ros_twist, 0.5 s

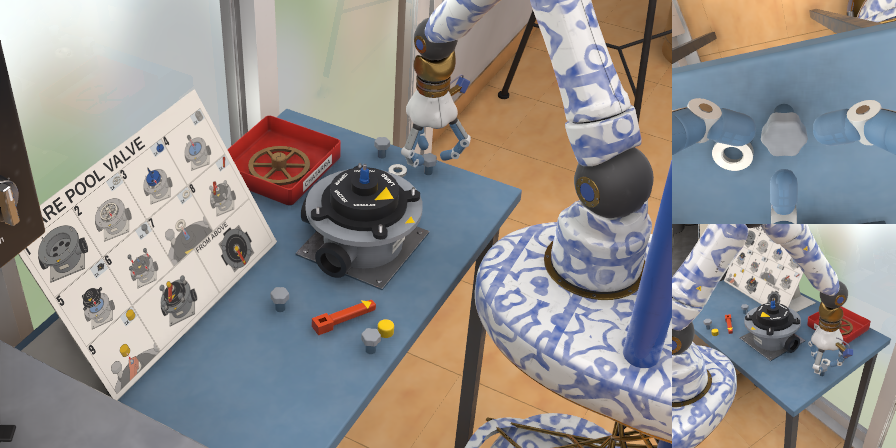R 436 -184 37, -1 -1 -100, -73 68 0, 39, tips 0 -28 132, 24 14 133, -24 14 133. Base. Camera -188 1262 1195, 38 -66 -64, -87 -49 0

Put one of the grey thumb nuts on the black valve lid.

twist: {linear: {x: 0.000, y: 0.001, z: -0.017}, angular: {x: 0.00, y: 0.00, z: 0.00}}
gripper: {position: 0.024}
thumb: {thumb_x: 0.000, thumb_y: 0.006, thumb_z: 0.000}
index: {index_x: -0.012, index_y: -0.006, index_z: 0.000}
middle: {middle_x: 0.012, middle_y: -0.008, middle_z: 0.000}
cmd_vel: {linear: {x: 0.000, y: 0.000}, angular: {z: 0.000}}
